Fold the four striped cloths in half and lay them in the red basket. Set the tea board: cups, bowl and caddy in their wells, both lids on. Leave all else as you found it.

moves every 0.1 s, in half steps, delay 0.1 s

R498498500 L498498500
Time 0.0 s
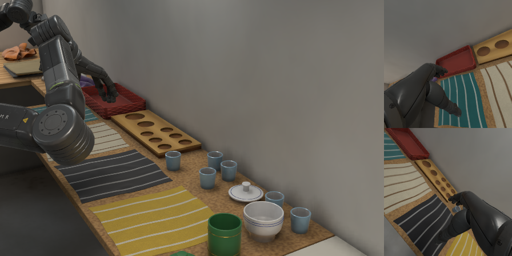C521 R431604554500600500565500576096t515488623i521606624m504606625r487607622l472604602e435593469 L385602658500600500435500424096t515512623i521394624m504394625r487393622l472396602e297585655

hold
B501502499
L496498499 B501504497
R496496501 B502505496
B502506495
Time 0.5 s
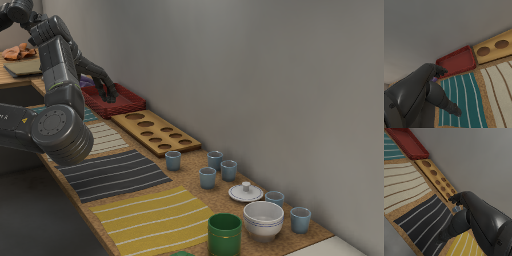C521 R431603554500600500566500575096t515488623i521606624m504606625r487607622l472604602e434593469 L385602659500600500434500425096t515512623i521394624m504394625r487393622l472396602e297585657

B503508494
B503509493
B503509493
B503509492
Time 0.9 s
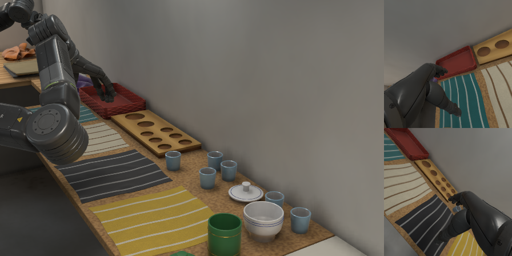C521 R429603555500600500567500574096t515488623i521606624m504606625r487607622l472604602e431593470 L386602660500600500433500426096t515512623i521394624m504394625r487393622l472396602e298585660

B504510492
B504510492
B503509493
B503508494
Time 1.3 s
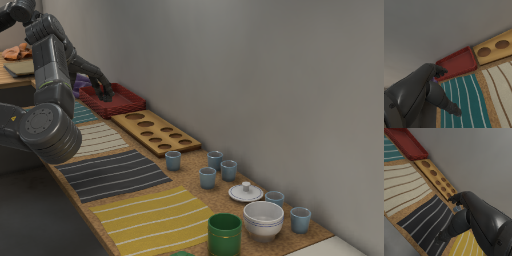C521 R428604556500600500569500573096t515488623i521606624m504606625r487607622l472604602e428593471 L387602662500600500431500428096t515512623i521394624m504394625r487393622l472396602e299585664

B502507495
B502506495
B501505496
hold
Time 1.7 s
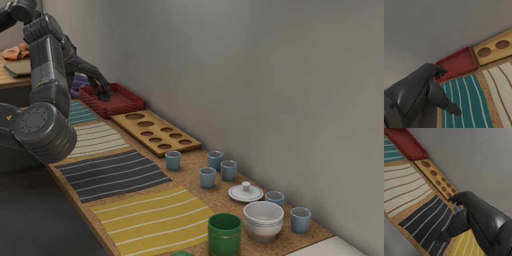C521 R427603557500600500570500572096t515488623i521606624m504606625r487607622l472604602e425593471 L387602663500600500430500428096t515512623i521394624m504394625r487393622l472396602e299585666

hold
hold
hold
hold
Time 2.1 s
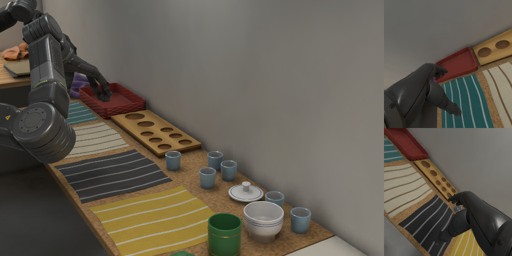C521 R427604556500600500570500572096t515488623i521606624m504606625r487607622l472604602e425593471 L387602663500600500430500428096t515512623i521394624m504394625r487393622l472396602e299585666

hold
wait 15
B501500500
B510500500
B524500500
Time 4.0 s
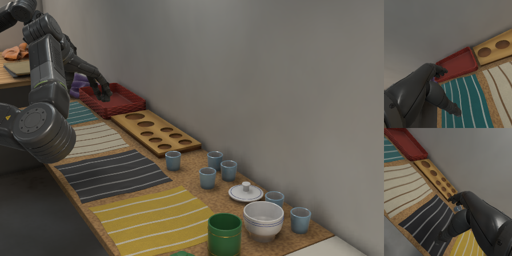C521 R427603557500600500570500572096t515488623i521606624m504606625r487607622l472604602e426593472 L387602664500600500430500428096t515512623i521394624m504394625r487393622l472396602e300585667

B537500500
B542500500
B539500501
B527500501
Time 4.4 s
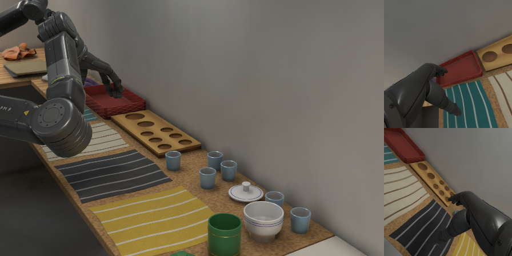C521 R440604570499600499570501572096t515488623i521606624m504606625r487607622l472604602e437593484 L400603676499600500430499428096t515512623i521394624m504394625r487393622l472396602e311585679

hold
hold
hold
hold
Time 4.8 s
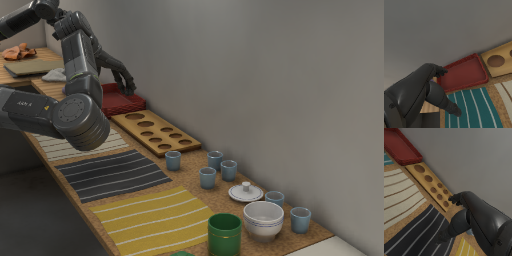C521 R440603570500600500570500572096t515488623i521606624m504606625r487607622l472604602e439592485 L400601677500600500430500428096t515512623i521394624m504394625r487393622l472396602e313585680

hold
hold
hold
hold
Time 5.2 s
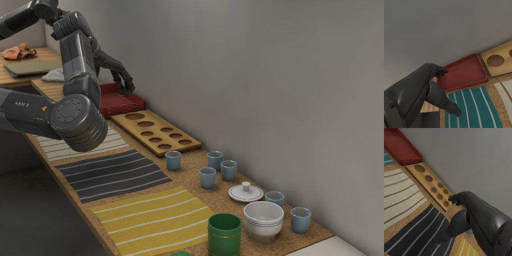C521 R441604571499600500570501572096t515488623i521606624m504606625r487607622l472604602e439593486 L401603678499600500430499428096t515512623i521394624m504394625r487393622l472396602e313585680

hold
hold
hold
R489502514t500504501i500497501m500496500r500496500l500497502 L493504503500502500500t500497501i500503501m500504500r500504500l500503502
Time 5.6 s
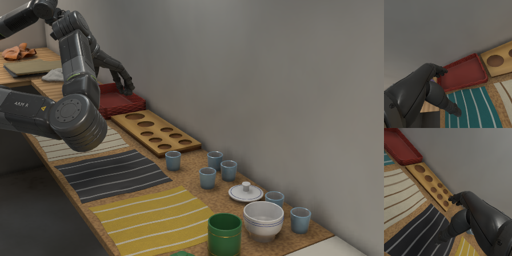C521 R441603571500600500570500572096t515488623i521606624m504606625r487607622l472604602e439593486 L400602678500600500430500428096t515512623i521394624m504394625r487393622l472396602e313585680

R479506528t500509501i500491501m500491500r500491500l500493504 L485508505500504500500t500491501i500509501m500509500r500510500l500507504
R467514548500502500500t500511501i500489501m500488500r500488500l500491504 L475514511498508500500t500488501i500511501m500512500r500512500l500509504
R460520561t500513500i500488500m500488500r500488500l501491504 L470520514498510498500t500488500i500512500m500512500r500512500l501509504
R454522568502502500500t500512500i500489500m500488500r500488500l501492503 L470524516498510498500t500489500i500511500m500512500r500512500l501508503
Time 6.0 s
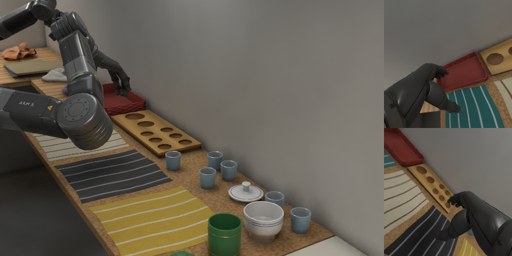C521 R437606577499600500570500571082t515498624i521595626m504596625r488596622l472596607e444595497 L398605679500600499428499431081t515501625i521405626m504405625r488405622l472404607e308588682

R454522568502502500500t500512500i500489500m500488500r500488500l500491502e524500583 L470524514500510500500t500488500i500511500m500512500r500512500l500509502
R454522566502504500500t500506500i500490500m500489500r500490500l500492501e520492583 L470522514500510500500t500498500i500500499m500503500r500505500l500506501
R454522568t500505500i500496500m500495500r500495500l500494500e516484582 L469522511498510500500t500490500i500503500m500501500r500504500l500505500
R454522568502502500500t500499500i500501500m500500499r500497500l500496500e511478580 L468524513498510498500t500499500m500502500
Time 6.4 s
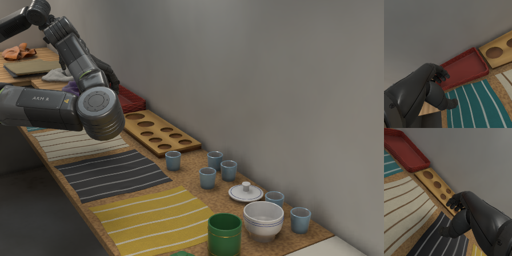C521 R427611592499600501572500570055t515511624i521581626m504580625r488581622l473584609e448594513 L391610682500600499423499437061t515490625i521414625m504415625r488416622l473415609e301592684

R454520568502502500500t500507500i500497500m500499500r500499500e508472576 L468522513498510498500t500496500i500506500m500505500r500504500l500504500
R454522566502504500500t500501500i500498500e504480581 L468524513500512500500t500499500i500505500m500505500
R456522566t500505500i500497500e500484582 L470522514498512500500t500489499i500505500m500502500
R456522566t500499500e496482579 L470524514498510500500t500499500i500501500m500501500
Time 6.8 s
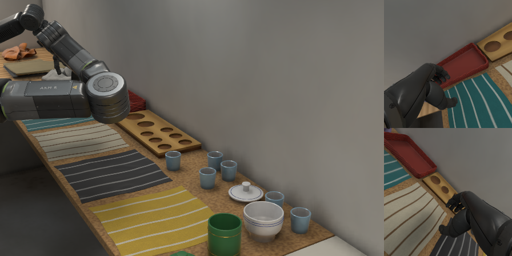C521 R418616605499600501573500568050t515514624i521579626m504580625r488580622l472582609e449589529 L386615685501600498418500443049t515484624i521421625m504420625r488420622l473418609e292595685

R456522566502502500500t499500500e490486582 L470522514498510500500t500501500m500501500
R454522566502504502500t500499500e488490581 L470522514500510500500
R456522566e482482580 L471522512500510500500
R456522566502502500500i500501500e478484577 L471524512498510498500
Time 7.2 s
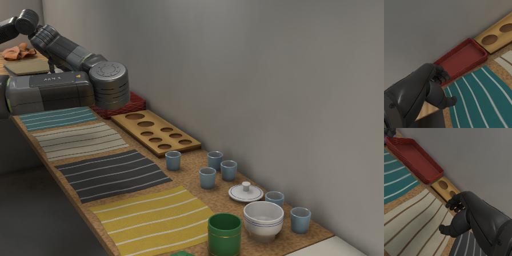C521 R410621619498600502574501567050t515514624i521579626m504580625r488580622l472582609e447586545 L380620688501600497414499448049t515485624i521421625m504421625r488420622l473418609e285598685

R456522566502502500500 L471522512498510498500
R456522566 L470524514498510500500
R457522564502504500500 L471524512500510500500
R459522564 L473524512500510500500
